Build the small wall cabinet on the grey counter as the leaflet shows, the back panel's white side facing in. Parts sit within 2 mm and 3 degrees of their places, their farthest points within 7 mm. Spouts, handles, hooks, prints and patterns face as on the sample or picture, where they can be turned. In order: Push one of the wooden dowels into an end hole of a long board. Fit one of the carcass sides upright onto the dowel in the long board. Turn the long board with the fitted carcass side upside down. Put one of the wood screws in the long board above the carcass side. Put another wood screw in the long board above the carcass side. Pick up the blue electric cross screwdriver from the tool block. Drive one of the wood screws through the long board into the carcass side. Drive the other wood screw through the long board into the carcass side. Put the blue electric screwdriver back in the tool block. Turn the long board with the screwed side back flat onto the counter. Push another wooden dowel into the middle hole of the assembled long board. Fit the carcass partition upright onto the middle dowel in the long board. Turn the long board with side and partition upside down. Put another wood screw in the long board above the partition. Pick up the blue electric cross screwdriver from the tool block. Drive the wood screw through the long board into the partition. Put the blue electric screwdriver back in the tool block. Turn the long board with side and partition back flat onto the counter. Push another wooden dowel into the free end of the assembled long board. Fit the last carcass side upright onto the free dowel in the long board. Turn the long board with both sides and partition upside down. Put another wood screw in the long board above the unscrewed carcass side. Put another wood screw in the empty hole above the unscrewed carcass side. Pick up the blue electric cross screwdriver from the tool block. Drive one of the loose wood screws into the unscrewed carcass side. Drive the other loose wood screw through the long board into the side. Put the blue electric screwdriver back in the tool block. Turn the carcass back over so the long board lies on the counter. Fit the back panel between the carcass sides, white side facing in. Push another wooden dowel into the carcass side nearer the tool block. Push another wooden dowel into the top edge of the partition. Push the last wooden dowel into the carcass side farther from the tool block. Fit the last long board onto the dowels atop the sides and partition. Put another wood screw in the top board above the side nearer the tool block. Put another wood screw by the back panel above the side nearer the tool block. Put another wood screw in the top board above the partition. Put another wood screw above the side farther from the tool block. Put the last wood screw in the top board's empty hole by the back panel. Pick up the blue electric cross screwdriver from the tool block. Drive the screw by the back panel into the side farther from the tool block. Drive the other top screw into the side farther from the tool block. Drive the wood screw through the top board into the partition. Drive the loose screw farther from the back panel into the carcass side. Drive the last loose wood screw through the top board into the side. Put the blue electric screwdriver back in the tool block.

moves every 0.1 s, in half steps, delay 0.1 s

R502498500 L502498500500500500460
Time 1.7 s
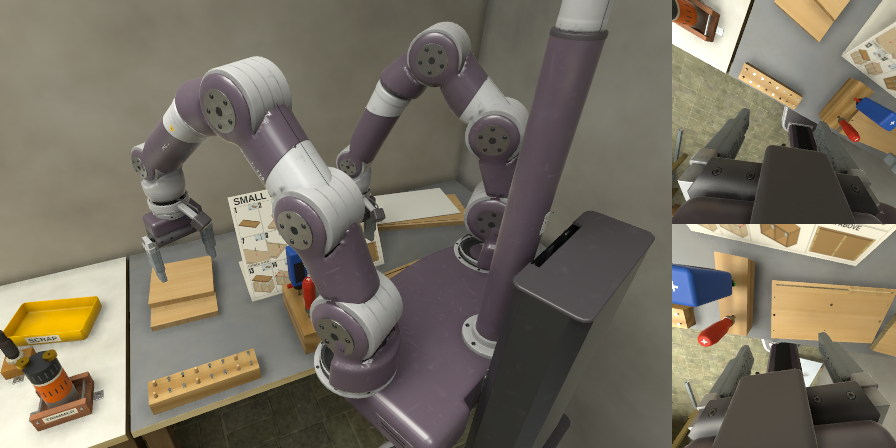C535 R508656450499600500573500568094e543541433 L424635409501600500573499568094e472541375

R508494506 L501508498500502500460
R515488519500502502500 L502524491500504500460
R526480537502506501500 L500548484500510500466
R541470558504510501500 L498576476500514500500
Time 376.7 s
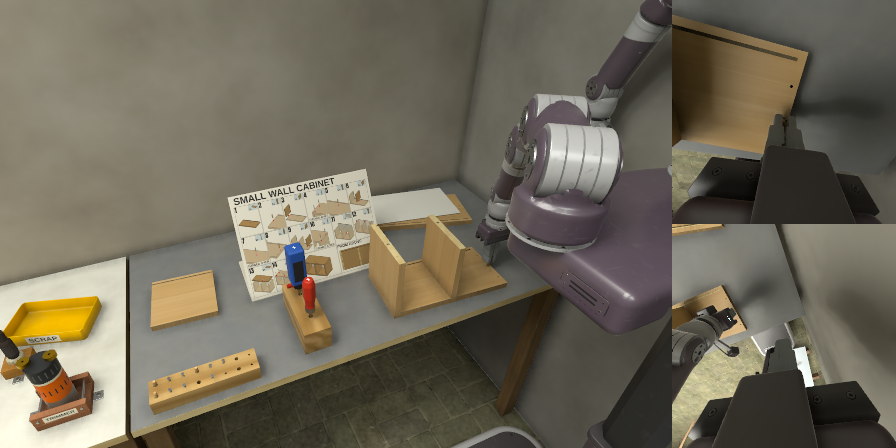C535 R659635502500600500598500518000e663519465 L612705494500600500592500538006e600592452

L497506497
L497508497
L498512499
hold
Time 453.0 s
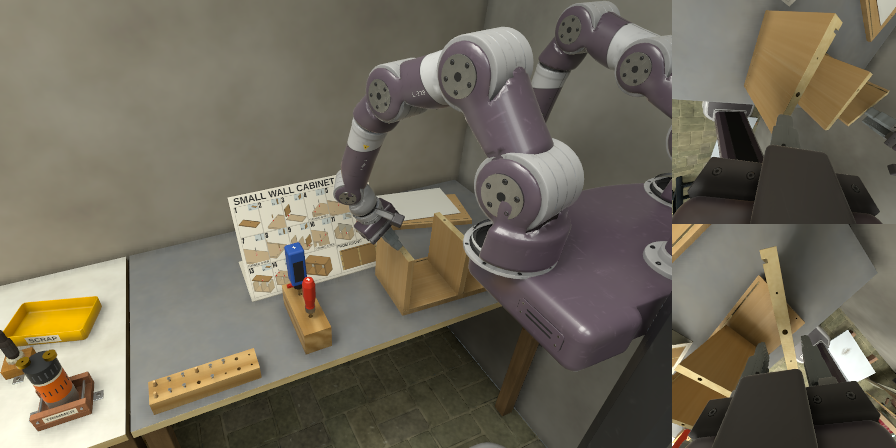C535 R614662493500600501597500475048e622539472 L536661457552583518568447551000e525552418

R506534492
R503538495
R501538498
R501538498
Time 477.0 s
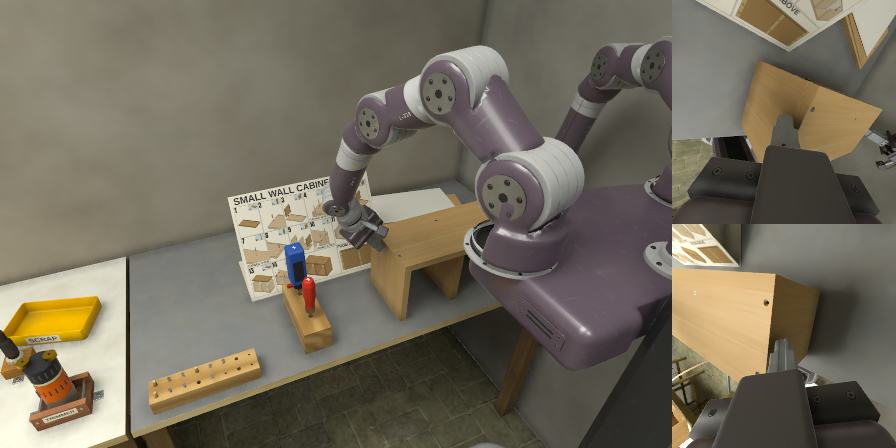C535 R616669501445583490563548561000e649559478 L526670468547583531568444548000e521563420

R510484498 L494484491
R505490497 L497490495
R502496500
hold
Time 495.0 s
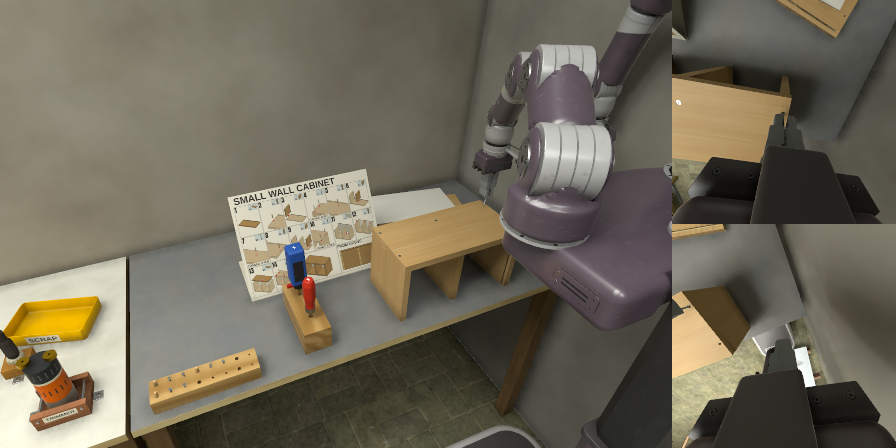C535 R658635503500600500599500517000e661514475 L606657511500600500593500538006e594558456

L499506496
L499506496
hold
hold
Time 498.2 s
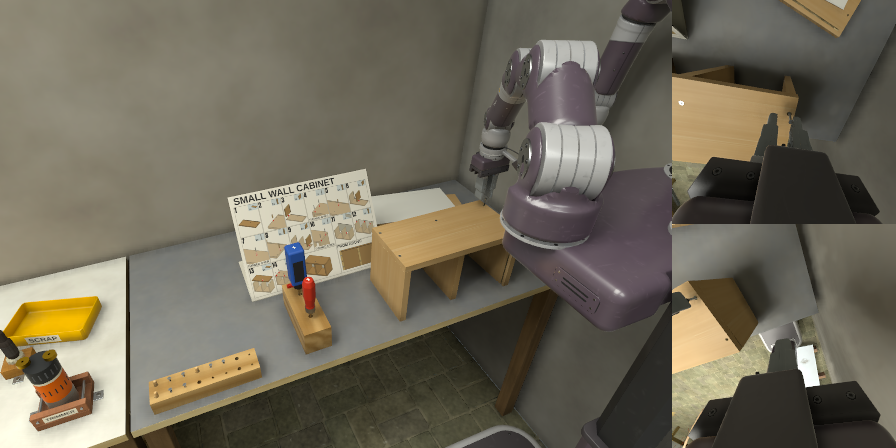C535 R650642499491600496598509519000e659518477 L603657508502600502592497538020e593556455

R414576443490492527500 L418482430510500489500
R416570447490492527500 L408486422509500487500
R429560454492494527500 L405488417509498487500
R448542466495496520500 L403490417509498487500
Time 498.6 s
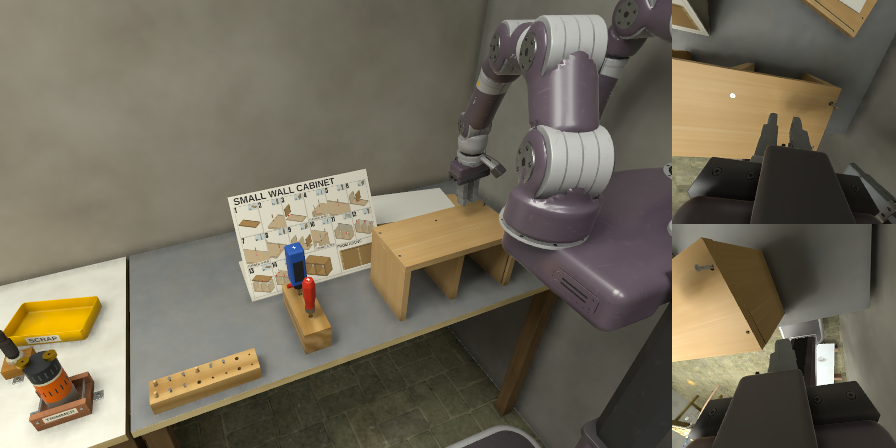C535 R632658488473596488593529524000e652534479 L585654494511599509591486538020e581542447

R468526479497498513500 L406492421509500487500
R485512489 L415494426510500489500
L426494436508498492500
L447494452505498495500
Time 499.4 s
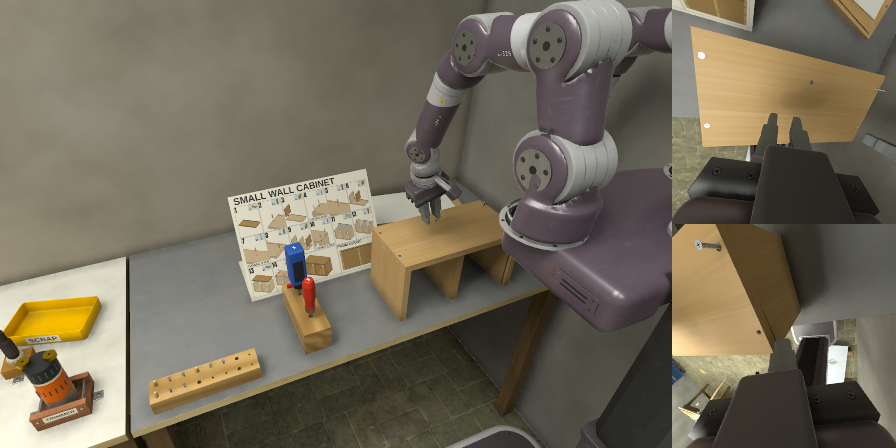C535 R626663485466593485590537524000e650543478 L559652473523596519588472538020e560537428

L501498498
hold
hold
hold
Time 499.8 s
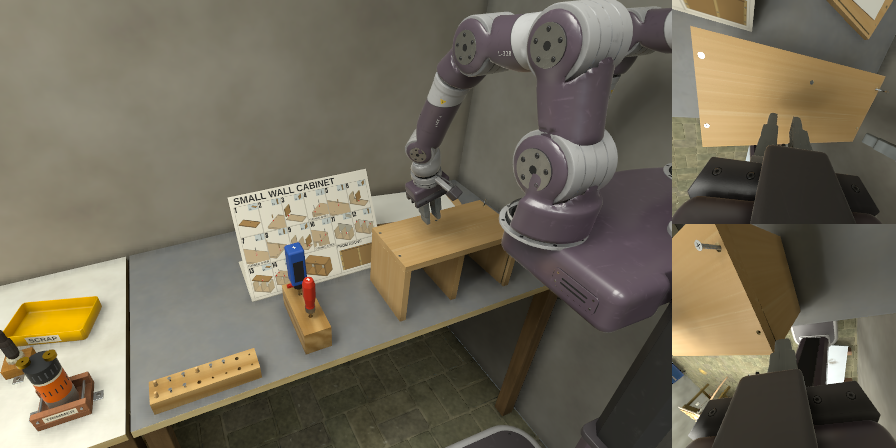C535 R626663485466593486590537524000e650543478 L559652473522596519588472538020e560537428

R500498498
hold
hold
hold
L502498500
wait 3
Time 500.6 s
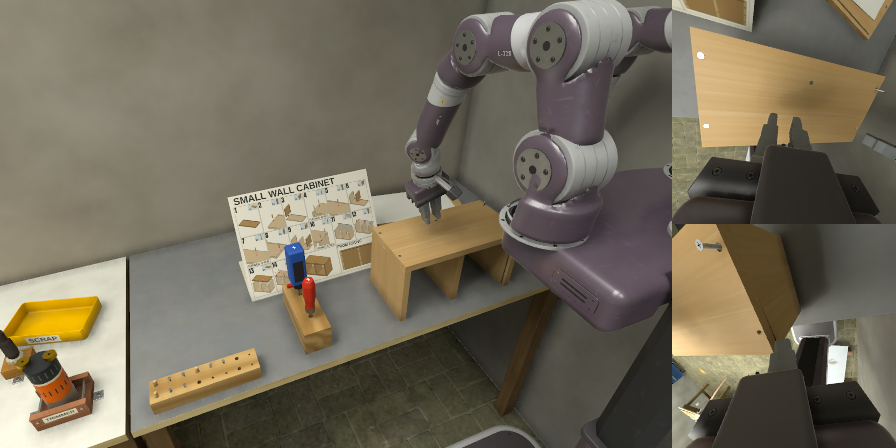C535 R626663485466593486590537524000e650543478 L559652473522596519588472538020e560537428

R498508499 L501510498500500500480
R496520499 L501524498
R492528502 L500536498
R491534504 L500542500
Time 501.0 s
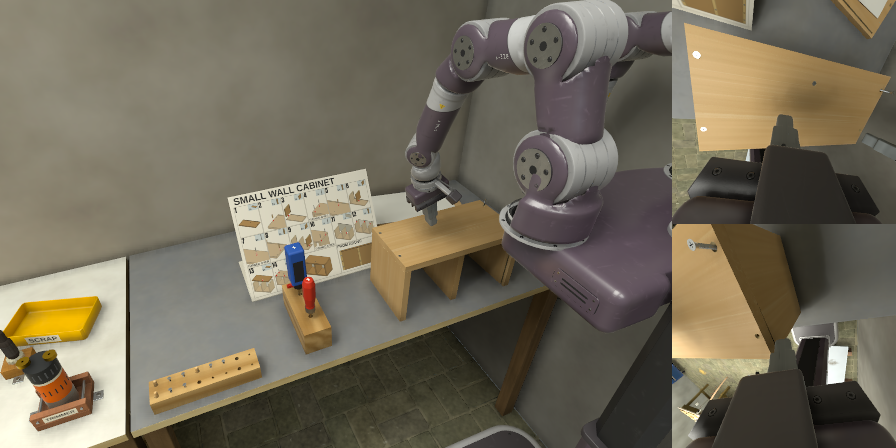C535 R625666485466593485590537524000e650545479 L559655473522596519588472538000e560539429

R490534502 L501540498
R492530502 L501532498
R496518499 L501524498
R495506497 L501518498
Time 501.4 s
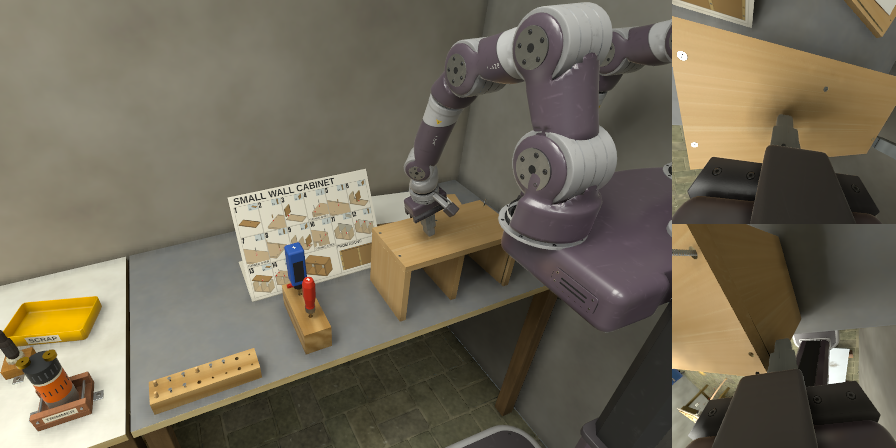C535 R623673486466593485590537524000e648552480 L559664473522596519588472538000e559547431

R495502495 L500512498
R495500495 L499510496
R495498495 L501510496
R491498496
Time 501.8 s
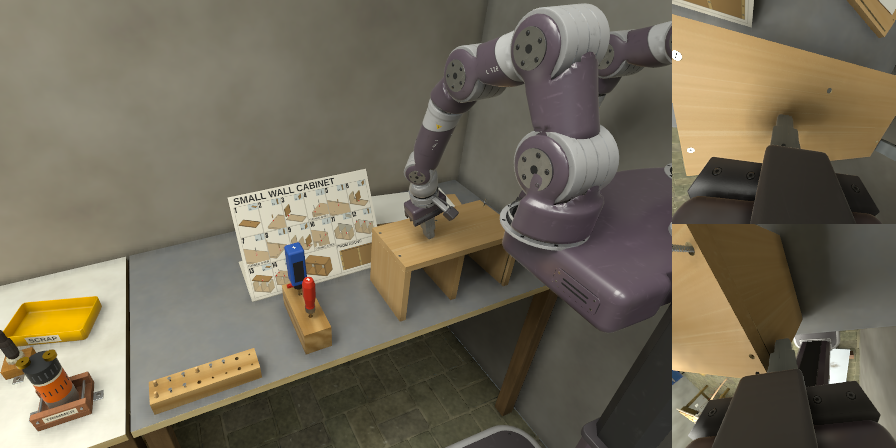C535 R622674485466593486590537524000e647553480 L559665473522596519588472538000e559549432

R491498496
hold
R500498500500500502500
R503498505
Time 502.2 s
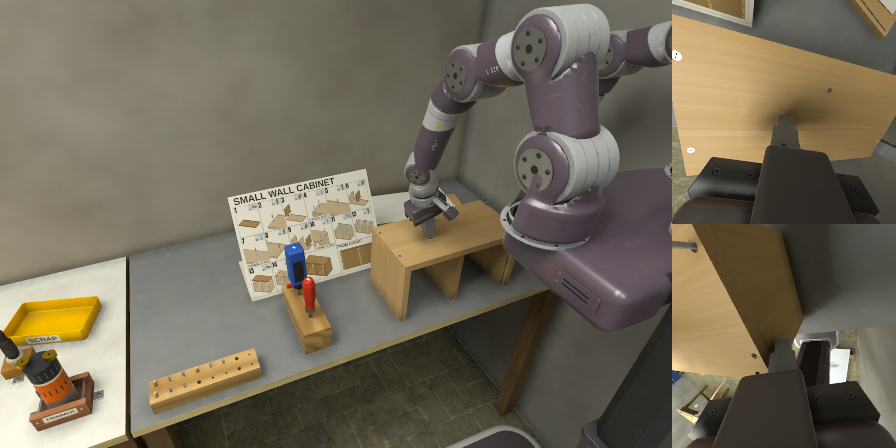C535 R621674485466593485590537525000e646553479 L559665473522596519588472538000e559549432

R507490521
R506482533
R503482536
R501484529
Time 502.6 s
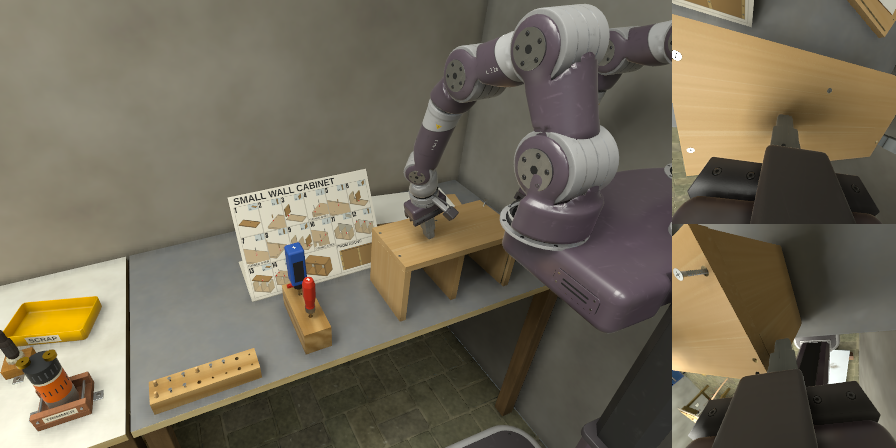C535 R622671490465593486589537525000e648552481 L559665473523596519588472538000e559549432

R500490516
hold
hold
hold
hold
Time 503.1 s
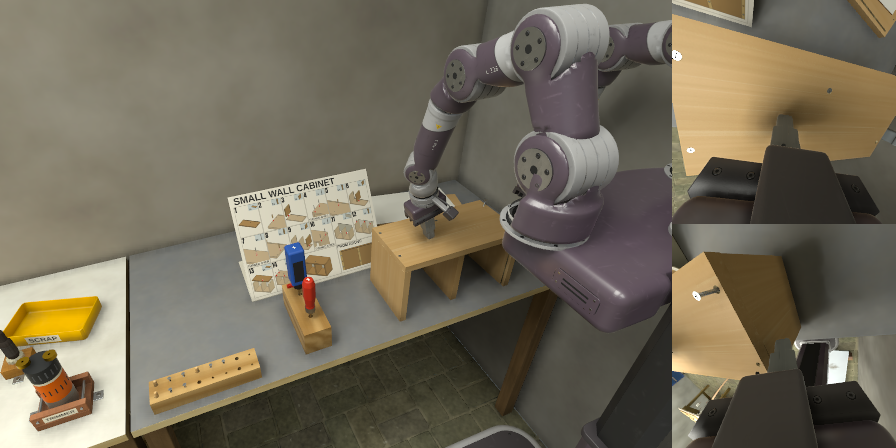C535 R622670494465593486590537525000e648551483 L559665473523596519588472538000e559549432

hold
R500492498 L501502496500502502520
R500482498 L499492496
R502470500 L492478492
R506460499501500498500 L486462487500500500500
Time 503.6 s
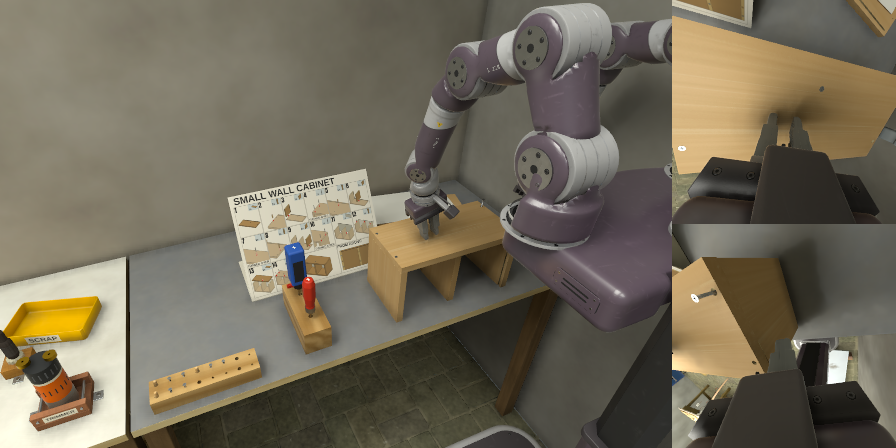C535 R623669494465593486589537525000e648549483 L560664473522596519589473537020e559548432

R521448501502502493500 L469452475499500502500
R541440506503504489500 L448454459497500503500
R561436513506504482500 L430468443497500503500
R577434518508506475500 L414486431495500505500
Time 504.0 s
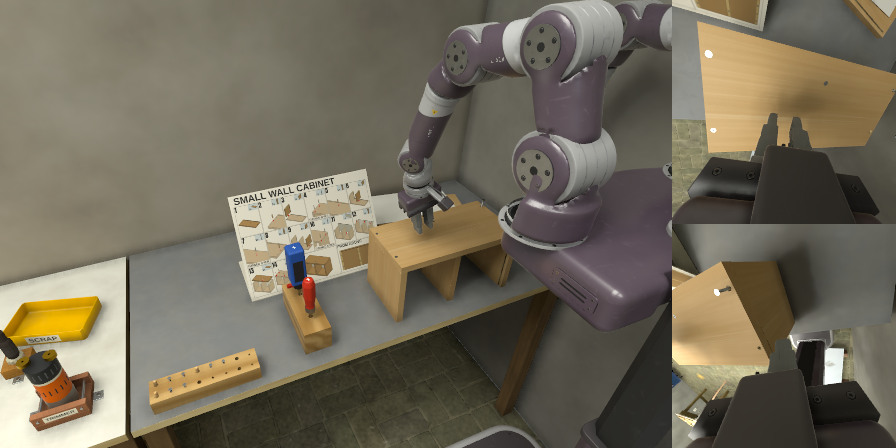C535 R627658495469594488592533524000e651538481 L552656469521596518589474537020e556540427

R585434520510508473500 L410504422493500506500
R590434521510508473500 L408514414494500508500
R583440518508506475500 L409522409494500508500
R574450514507506478500 L411528409492502508500
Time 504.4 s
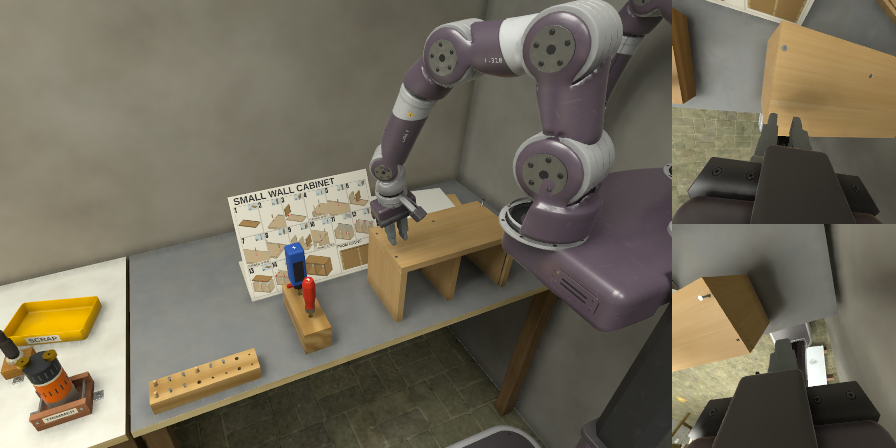C535 R645643499487599496597514520000e657522477 L533655453518597515590478538020e546538419

R554464511506504484500 L411530409492502508500
R534478506503502489500 L411528409494500508500
R517488502 L409528408494500508500
R506496500 L409530409492500508500
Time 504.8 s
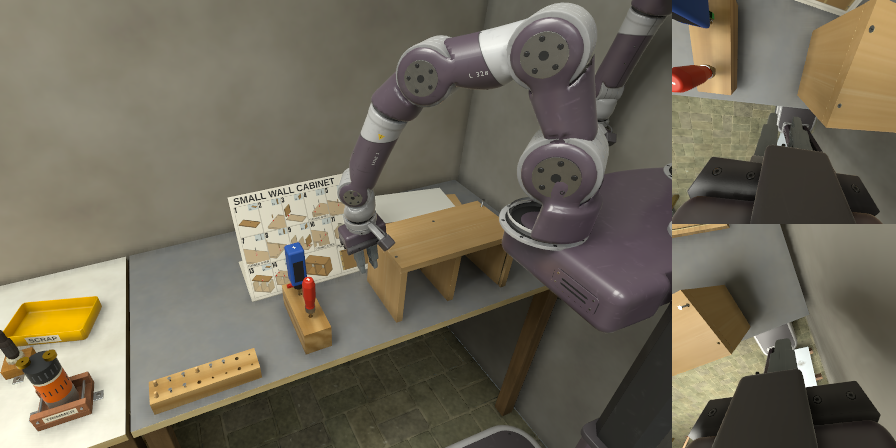C535 R657635501498600500599502517000e661515474 L514662434513598511591483538020e534543410

L410534413492500508500
L408538422492500510500
L407546433492500510500
L403556442494502508500
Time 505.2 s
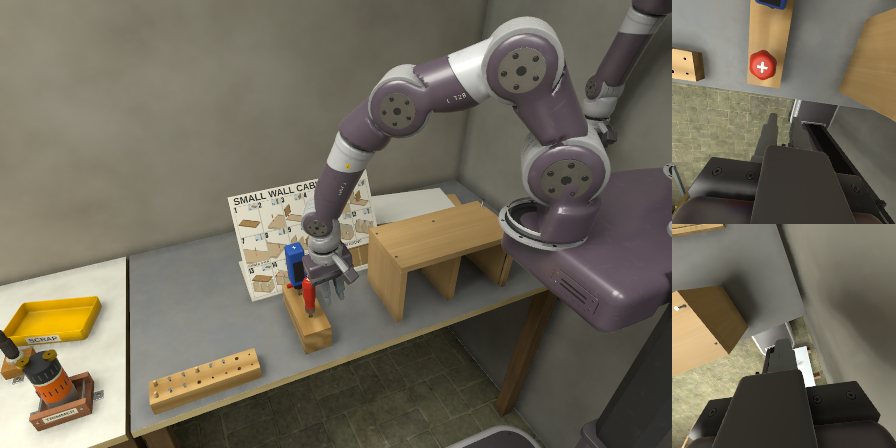C535 R658635501500600500599500517000e662514474 L494669417509599507592489538020e523552401

L400562449494502508500
L402564455494500508500
L412560460494500508500
L423552466494500508500
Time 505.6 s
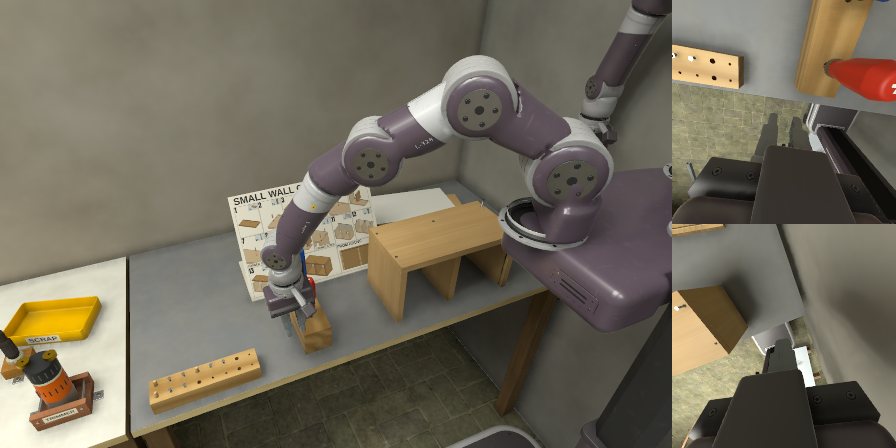C535 R658635501500600500599500517000e661514474 L472682406505600503592494538020e513571396

L442538475496500507500
L465524484498500507500
L483510490
hold
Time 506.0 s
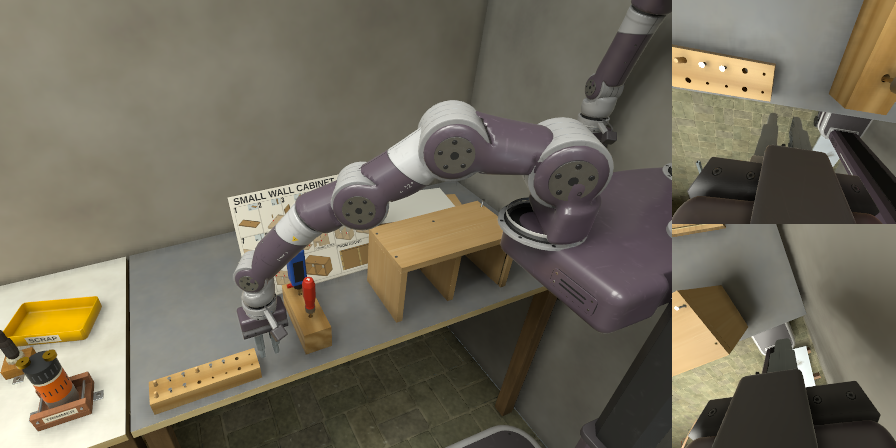C535 R658635501500600500599500517000e662514474 L459691401502600500593498537020e509587393

hold
hold
hold
hold
R504498499 L502496501
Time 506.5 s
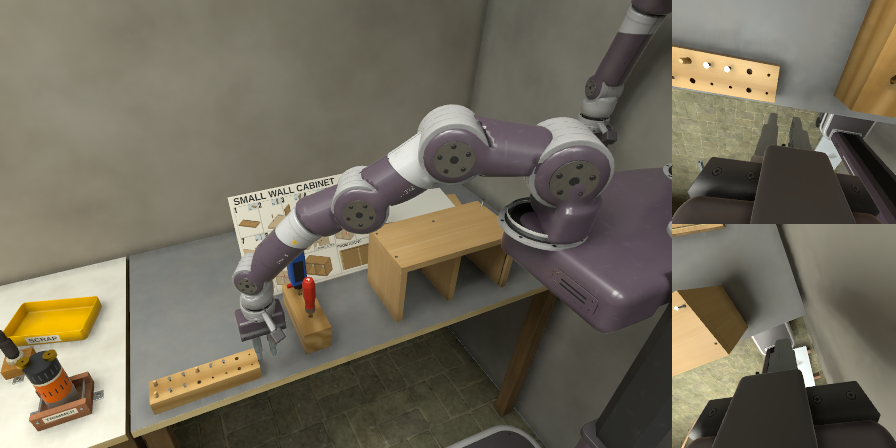C535 R658635501500600500599500517000e661515474 L458692401500600500593500538020e509588393

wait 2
R504500499
hold
B501501500
B505508500
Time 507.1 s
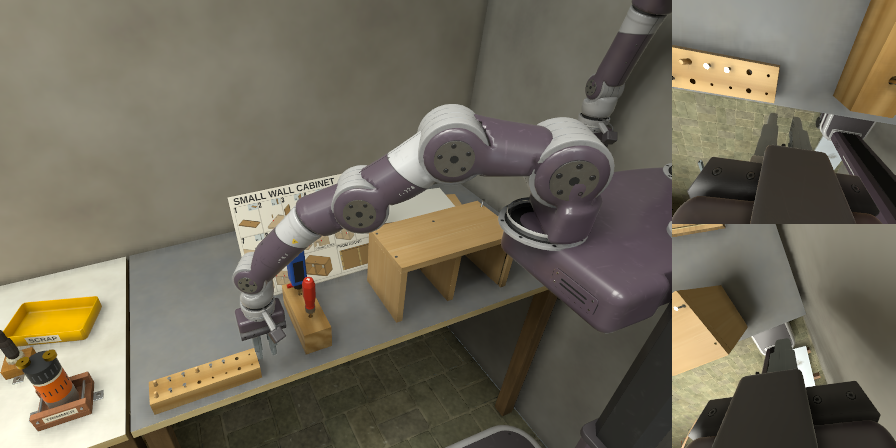C535 R658635501500600500599500517000e662514474 L458692401500600500593500538020e509588393

B513521500
B520533500
B525540500
B526541500
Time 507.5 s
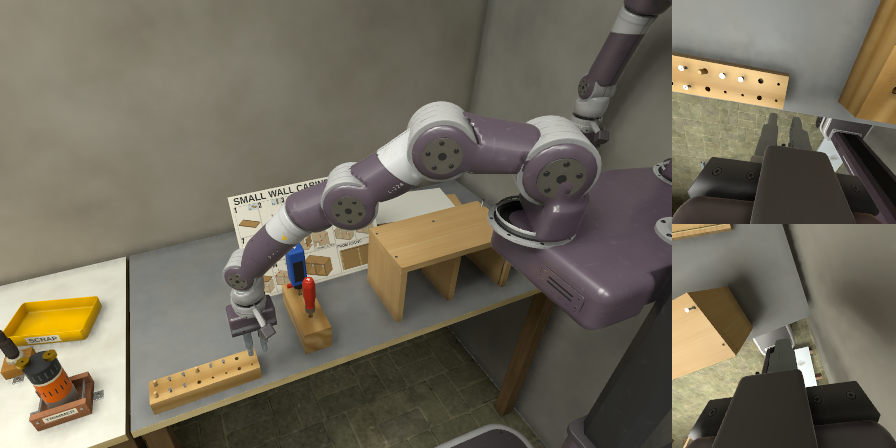C535 R651635503499600500599501517000e652515476 L451690402500600500593500538020e500588395

B522535500
B513523500
hold
hold
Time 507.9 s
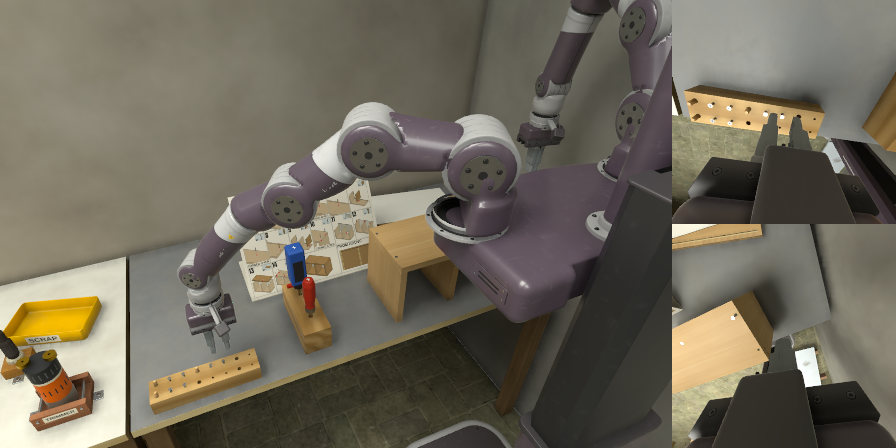C535 R629635507501600500599499517000e635514479 L430693406501600500593499538020e483587398

L514488497
hold
hold
hold
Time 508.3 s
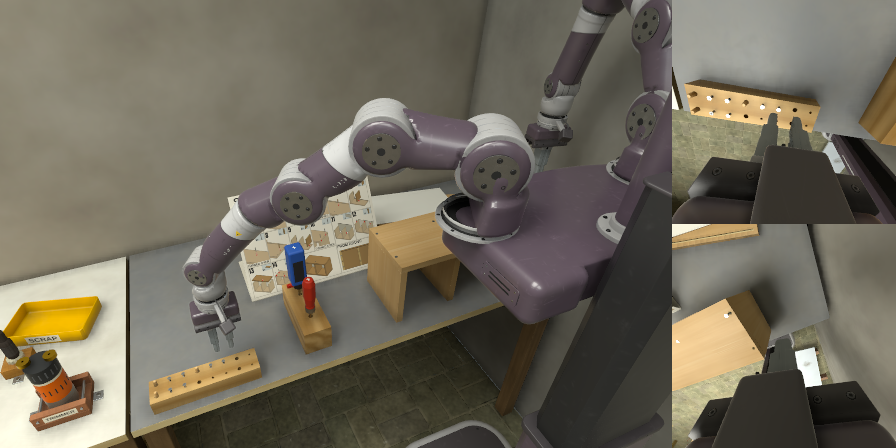C535 R634635506499600500599501517000e636514479 L434691405500600500593500538020e483587398

hold
hold
hold
hold
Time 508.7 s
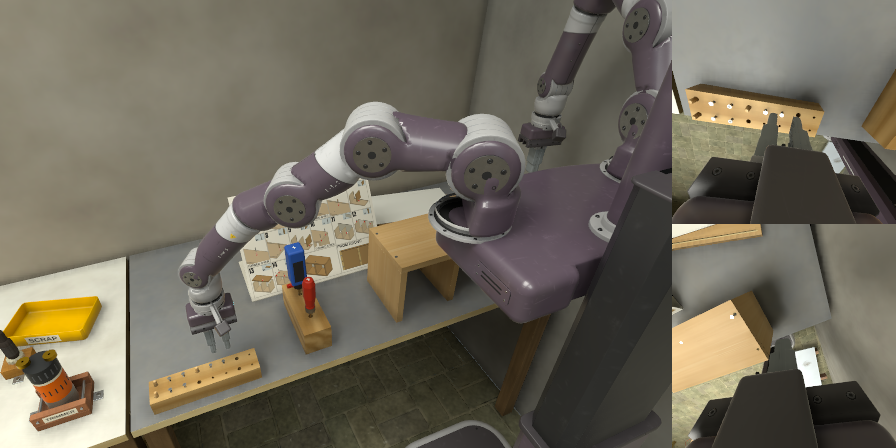C535 R631635506500600500599500517000e635514479 L431692406501600500593499538020e483588398

L503496495
L502496491500498500500
L502496491
L504494491
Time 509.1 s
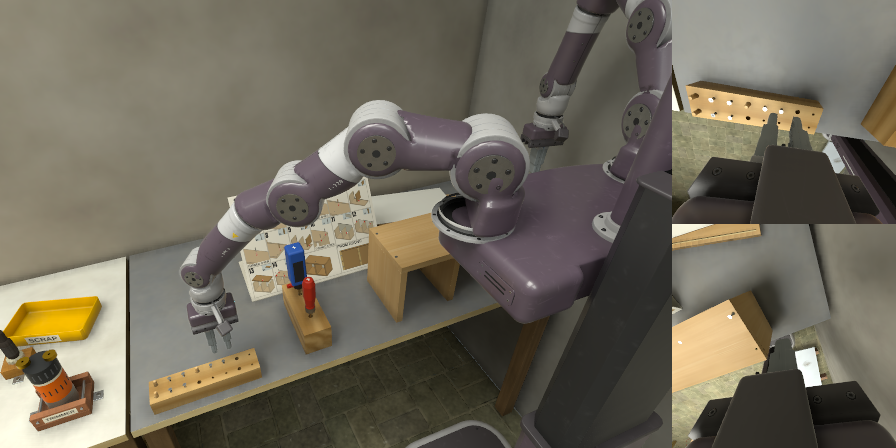C535 R632635506500600500599500517000e635515479 L432691405500600500592500538020e483587397

L505494495500500502500
hold
hold
hold
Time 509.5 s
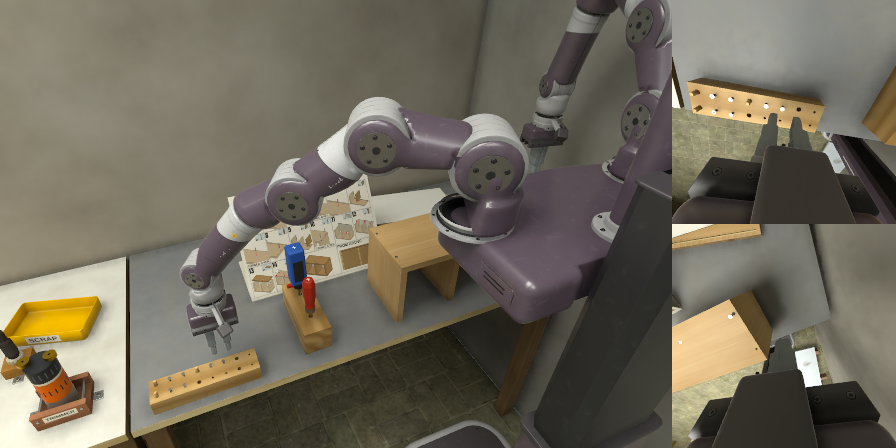C535 R632635506500600500599500517000e635515479 L433691404500600500592500538020e483586397

hold
L500508500
L498520500
L499532502
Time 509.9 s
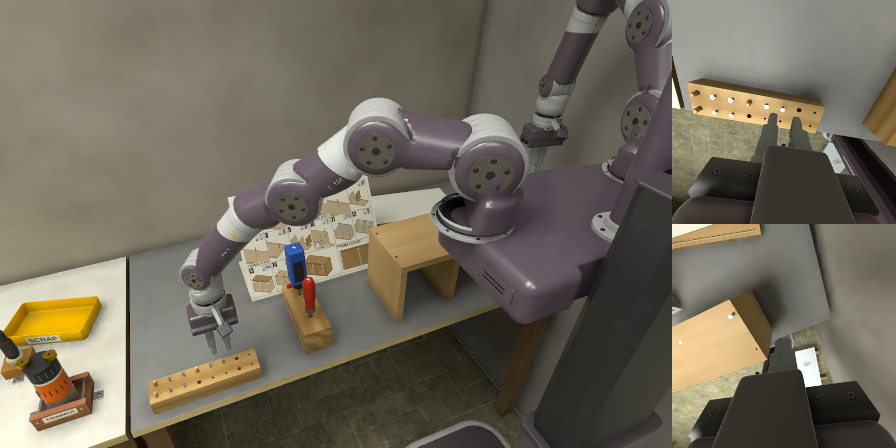C535 R632635506500600500599500517000e635515479 L432692404500600500592500538020e483587397

L497540503
Re500500502 L499538502e499544504
Re501500504 L500530502e499532502
L502520500e502526501
